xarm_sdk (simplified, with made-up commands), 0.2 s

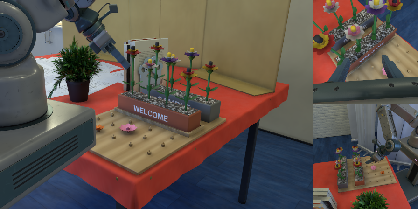R 526 7 217, 43 -51 -74, -77 -64 0, 70. Base. Camera -351 -485 442, 86 37 -34, 40 -91 4
arm.set_servo_cartesian([526.0, 6.9, 216.6, -179.8, -41.9, -50.6])
arm.set_gripper_position(541)
base.move(0.0, 0.0, 0.0)

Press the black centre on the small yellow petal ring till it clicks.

finish()
